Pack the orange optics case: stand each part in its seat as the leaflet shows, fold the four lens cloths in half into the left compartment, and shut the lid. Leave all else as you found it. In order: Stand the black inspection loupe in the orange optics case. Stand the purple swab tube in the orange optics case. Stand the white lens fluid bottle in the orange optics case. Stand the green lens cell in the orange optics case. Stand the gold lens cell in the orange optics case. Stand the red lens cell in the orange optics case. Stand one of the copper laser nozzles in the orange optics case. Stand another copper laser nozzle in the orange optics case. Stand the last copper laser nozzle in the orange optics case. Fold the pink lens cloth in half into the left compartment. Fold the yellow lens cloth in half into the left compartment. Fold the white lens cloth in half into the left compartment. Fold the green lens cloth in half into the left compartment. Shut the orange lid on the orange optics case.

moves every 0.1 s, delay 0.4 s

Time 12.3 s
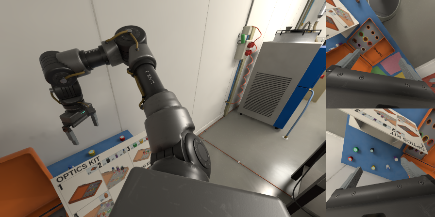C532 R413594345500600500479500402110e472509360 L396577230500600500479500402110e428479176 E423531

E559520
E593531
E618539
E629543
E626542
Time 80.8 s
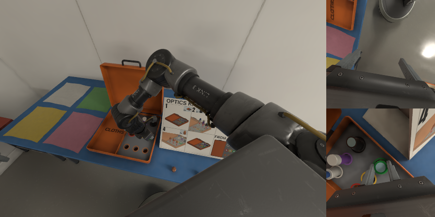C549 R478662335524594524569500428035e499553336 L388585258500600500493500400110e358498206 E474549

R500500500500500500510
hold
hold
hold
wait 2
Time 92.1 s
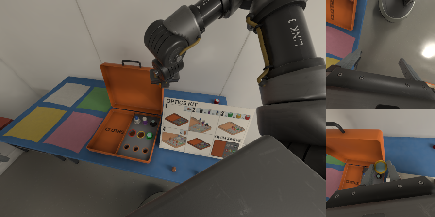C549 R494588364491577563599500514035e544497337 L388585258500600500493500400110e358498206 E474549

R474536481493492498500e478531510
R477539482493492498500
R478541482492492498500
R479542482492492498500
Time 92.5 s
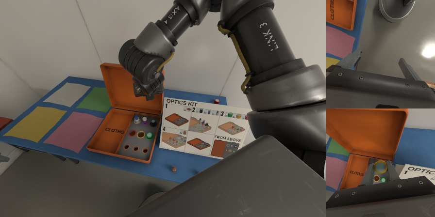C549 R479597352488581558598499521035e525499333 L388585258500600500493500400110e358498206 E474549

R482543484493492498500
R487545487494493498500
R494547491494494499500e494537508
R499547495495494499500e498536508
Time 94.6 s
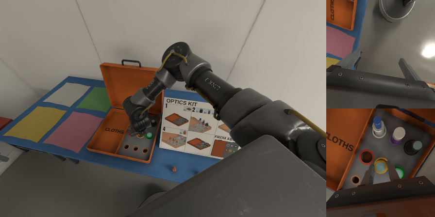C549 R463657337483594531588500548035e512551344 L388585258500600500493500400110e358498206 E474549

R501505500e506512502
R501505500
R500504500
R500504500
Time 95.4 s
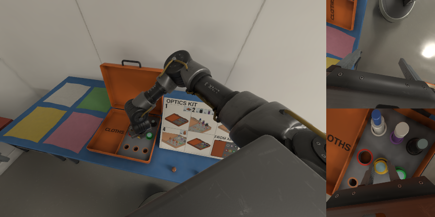C549 R463662337483594531588500548035e514557344 L388585258500600500493500400110e358498206 E474549

R500500500500500500508
hold
hold
hold
hold
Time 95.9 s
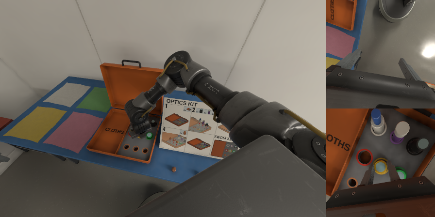C549 R463662338483594531588500548043e514558344 L388585258500600500493500400110e358498206 E474549

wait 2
R502493498
R503485497
R503477495
R503471495501501500500
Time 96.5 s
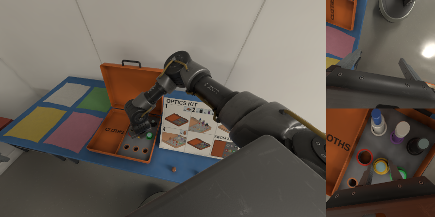C549 R463662338483594531588500548043e514558344 L388585258500600500493500400110e358498206 E474549

R504463501503505501500
R505457507504509502500
R505455511505512502500e498461496
R506454514506513502500
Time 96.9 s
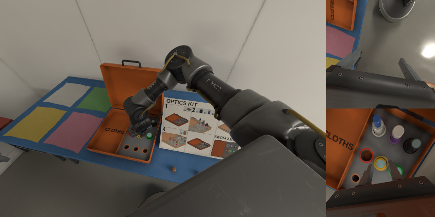C549 R464655336483594531588500548043e514554345 L388585258500600500493500400110e358498206 E474549

R508454515506512502500e497455490
R512455515506511502500e501452489
R516458515506509501500e505456489
R519459515506508501503e508455487
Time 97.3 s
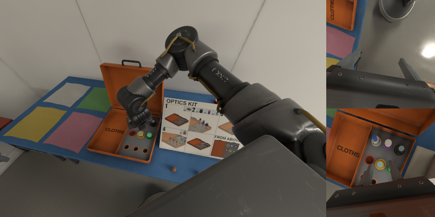C549 R466636339485591539594500535043e514540344 L388585258500600500493500400110e358498206 E474549

R522460516506507501500e513457488
R524460516506506500505e520463491
R526463516505505500500e525470494
R528466516505505500500
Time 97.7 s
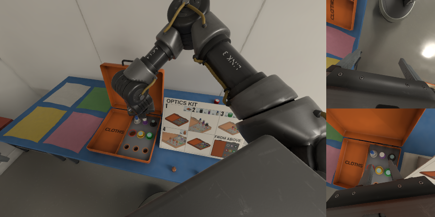C549 R472618346489587549598500521043e515521340 L388585258500600500493500400110e358498206 E474549

R532470518504505501500
R536476519504505500503e536480498
R540482520503504500500e539484498
R541488520502503500500e543492502
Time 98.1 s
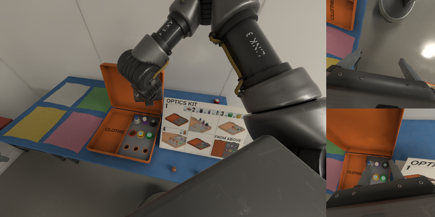C549 R482601353493582557599500512048e523505336 L388585258500600500493500400110e358499206 E474549

R542495520501502500500e547501506
R544500520501502500504e550506507
R544502520500502500500e551510506
R543502519e553512503
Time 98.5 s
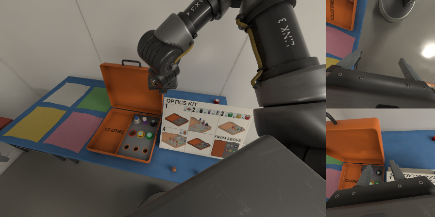C549 R498591361496579561600500506051e539496335 L388585258500600500493500400110e358498206 E474549

R543502519500501500500e553514499
R544503519500502500500
R543502519
R543503519500502500500
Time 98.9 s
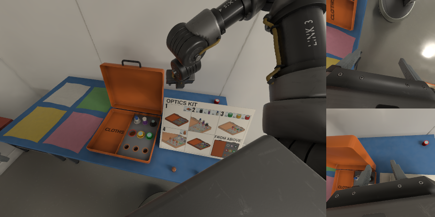C549 R516591369497579562600501503055e560498338 L388585258500600500493500400110e358499206 E474549

R543504519e554530490
R543506519500502500500e550532488
R544509518499502500500e545530485
R541511517499502500500e540532485
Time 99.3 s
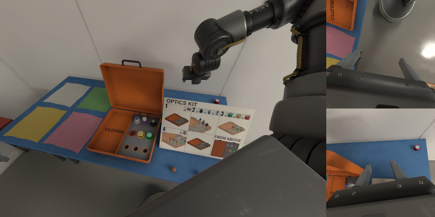C549 R534592378499579561600501502055e584505337 L388585258500600500493500400110e358498206 E474549

R540515516498503500500e534535487
R539520516497504500500e528535488
R538524515496504500500e522530489
R536527514495504500500e518528490
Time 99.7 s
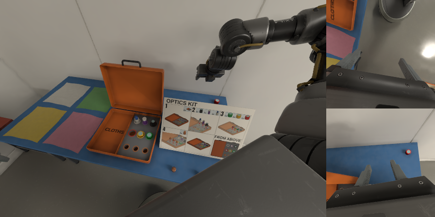C549 R553596386500580560600501499055e606518332 L388585258500600500493500400110e358498206 E474549

R535529512495504501500e513526493
R533532510494504501500
R532534510494504501500
R529535510494504500500
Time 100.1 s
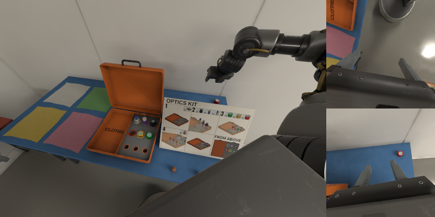C549 R569605392503583556600501493055e618532326 L388585258500600500493500400110e358499206 E474549

R529536510493505500500
R527537510493505501500
R524538510495503501500e495516507
R521539510496502501500e493519509
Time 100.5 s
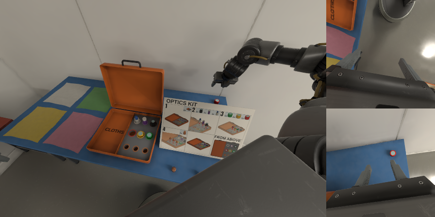C549 R583619397505588548599501487055e623541324 L388585258500600500493500400110e358498206 E474549

R514537509496502501500
R509534509497501500500
R505529507498500500500
R503524506
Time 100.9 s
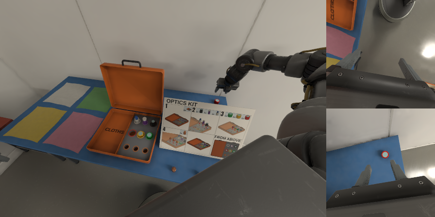C549 R595635402507592539598500482055e620546327 L388585258500600500493500400110e358498206 E474549

R502517504499500500500
R503511502
R501506501
hold
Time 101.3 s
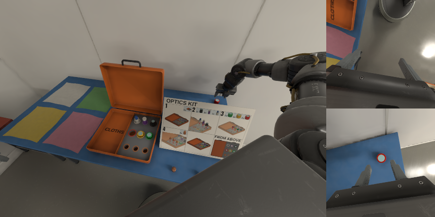C549 R598649405507594534598500480055e615551332 L388585258500600500493500400110e358498205 E474549

hold
hold
hold
R501506502
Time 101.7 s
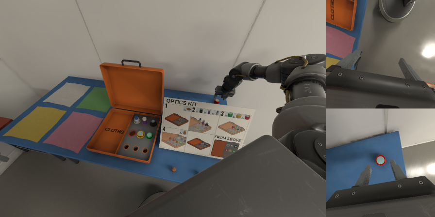C549 R599653406507594534598500480055e612554334 L388585258500600500493500400110e358498206 E474549

R501513505
R501519507
R501521508
R501518506
R501512504
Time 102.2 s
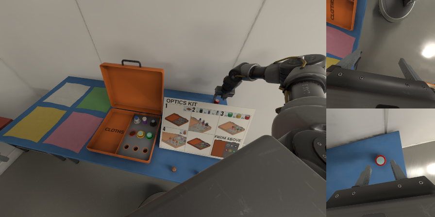C549 R599655407507594534598500480055e612555334 L388585258500600500493500400110e358498206 E474549

R501505502
hold
hold
hold
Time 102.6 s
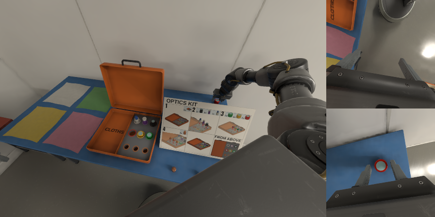C549 R600663410507594534598500481055e607560337 L388585258500600500493500400110e358498205 E474549

R500500500500500501494
hold
R500500499500500500494
R500500499500500500494
R500500500500500500494
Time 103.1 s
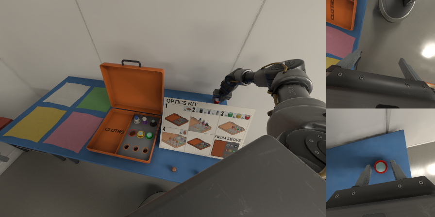C549 R600664410507594534598500480055e606561338 L388585258500600500493500400110e358498206 E474549

hold
R500500500500500500494
hold
R500499500500500500494
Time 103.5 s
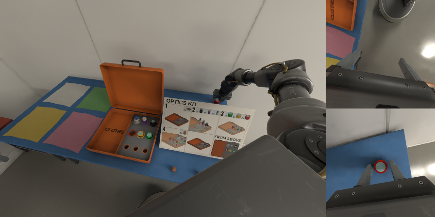C549 R600664410506594534598501481049e606561338 L388585258500600500493500400110e358498206 E474549

hold
R500500500500500500494
hold
R500500500500500500494
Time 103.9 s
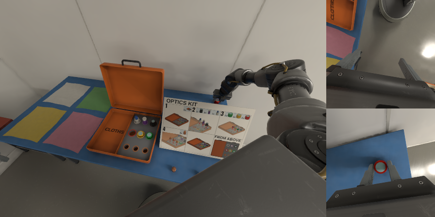C549 R600664410506594534598501480038e606561338 L388585258500600500493500400110e358498206 E474549

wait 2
R499492498
R498484497
R497475496
R497468494
R495460493
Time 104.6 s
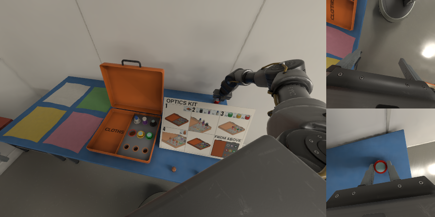C549 R600664410506594534598501481035e606561338 L388585258500600500493500400110e358498206 E474549

R494455492e515476490
R491454491501499499500e514478488
R485454491503498499500e514481487
R480457490505497499500
